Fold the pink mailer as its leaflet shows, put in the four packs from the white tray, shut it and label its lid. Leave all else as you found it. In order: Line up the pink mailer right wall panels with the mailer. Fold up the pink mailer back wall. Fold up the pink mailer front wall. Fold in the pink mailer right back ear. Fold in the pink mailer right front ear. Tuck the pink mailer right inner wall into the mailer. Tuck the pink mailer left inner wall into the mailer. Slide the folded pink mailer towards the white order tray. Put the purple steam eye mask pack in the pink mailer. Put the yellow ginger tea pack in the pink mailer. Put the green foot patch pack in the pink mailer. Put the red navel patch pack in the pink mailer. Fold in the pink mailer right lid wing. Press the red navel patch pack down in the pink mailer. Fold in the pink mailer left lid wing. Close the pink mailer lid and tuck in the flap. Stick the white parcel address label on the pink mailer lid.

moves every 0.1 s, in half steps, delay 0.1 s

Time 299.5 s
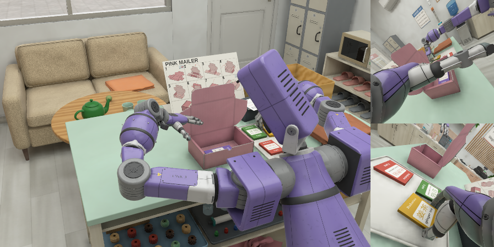C529 R598713622499600500404499473059t515508624i521582626m504582625r488581622e643666563 L496681543517597515427522436096t622498532i527358599m504349604r483357600e463660452

hold
Ri500492499m500495499r500498500
Rt500515499i500491499m500494499
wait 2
Li500498497
R502502499
R502478499
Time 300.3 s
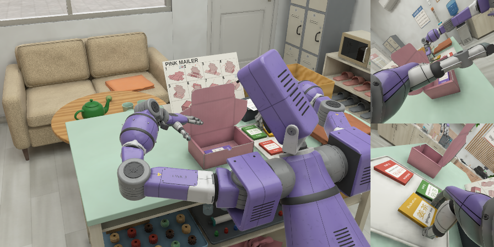C529 R598713622500600500404500473057t515510625i521582625m504582625r488581621e643666563 L496681543517597515427522436096t622498532i527358599m504349604r483357600e463660452

R501448497
R496426491500504500500
R490424480500510500500
R483442462500520500500
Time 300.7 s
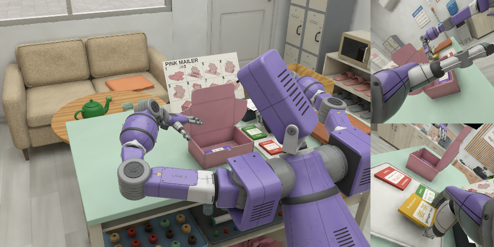C529 R598704621500600500403500474057t515510625i521582625m504582625r488581621e644662563 L496681543517597515427522436096t622498532i527358599m504349604r483357600e463660452

R477460442500528500500e591484472
R472472431498532501500e585482468
R465472417498538501500e577484466
R457468401499546503500e573480463
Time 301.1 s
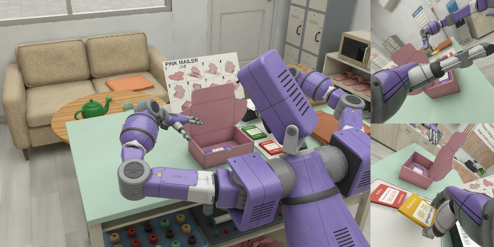C529 R594694611501600500400501492057t515510625i521582625m504581625r488581621e660658558 L497681543517597515427522436096t622498532i527358599m504349604r483357600e463660452

R452468392499550503500
R448468401499550503500
R434480414498554501500
R418488427498560501500
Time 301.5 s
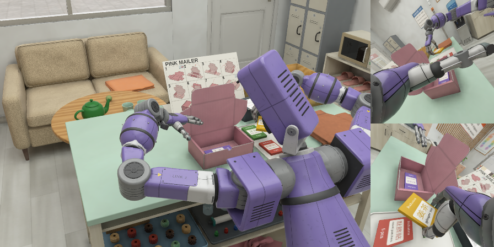C529 R584688590500600501403500526057t515510625i521582625m504581625r488581621e672654551 L497681543517597515427522436096t622498532i527358599m504349604r483357600e463660452

R404496443496560502500
R393502456496562502500e398448533
R386506461498566501500e370442532
R387508463500566500500e355450524
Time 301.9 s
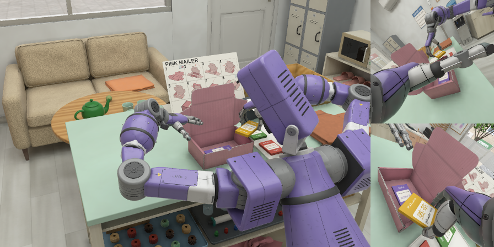C529 R565686577500600499423500564057t515510625i521582625m504581625r488581621e659645556 L497681543517597515427522436096t622498532i527358599m504349604r483357600e463660452

R404522470501554502500e368470513
R423540476501542502500
R452566488501526502500
R475584499500512500500
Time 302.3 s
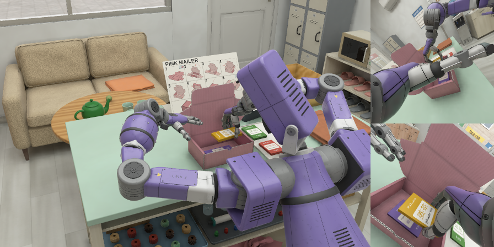C529 R545691570500600500454500589057t515510625i521582625m504581625r488581621e632638559 L496681543517597515427522436096t622498532i527358599m504349604r483357600e463660452

R488582504
R495566503e491530509
R498542501
R500524500
